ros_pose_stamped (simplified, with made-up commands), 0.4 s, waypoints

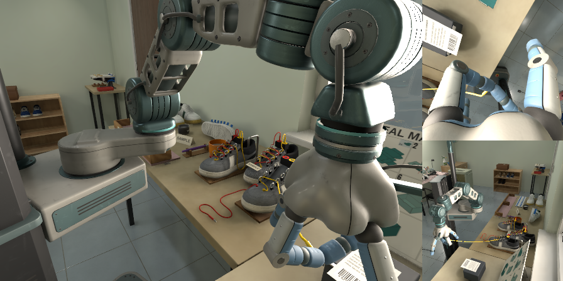R 29 -564 203, 0 0 -100, -78 63 0, 0, tips 0 -7 128, 97 0 156, 0 8 128, -98 0 156. Base. Camera -229 -583 456, 77 54 -35, 58 -82 0
pose: {position: {x: 0.0287, y: -0.5643, z: 0.2028}, orientation: {x: -0.433, y: 0.902, z: 0.000, w: 0.000}}
gripper: {position: 0.0000}
thumb: {thumb_x: 0.0000, thumb_y: -0.0073, thumb_z: 0.1278}
index: {index_x: 0.0969, index_y: 0.0000, index_z: 0.1562}
middle: {middle_x: 0.0000, middle_y: 0.0079, middle_z: 0.1280}
ring: {ring_x: -0.0977, ring_y: 0.0000, ring_z: 0.1560}
base: {forward: 0.0000, left: 0.0000, turn_left: 0.000}

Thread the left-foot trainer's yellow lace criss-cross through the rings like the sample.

pose: {position: {x: 0.0830, y: -0.5403, z: 0.2050}, orientation: {x: -0.477, y: 0.879, z: 0.000, w: 0.001}}
thumb: {thumb_x: 0.0000, thumb_y: -0.0027, thumb_z: 0.1233}
index: {index_x: 0.0972, index_y: 0.0000, index_z: 0.1556}
middle: {middle_x: 0.0000, middle_y: 0.0018, middle_z: 0.1220}
ring: {ring_x: -0.0980, ring_y: 0.0000, ring_z: 0.1559}
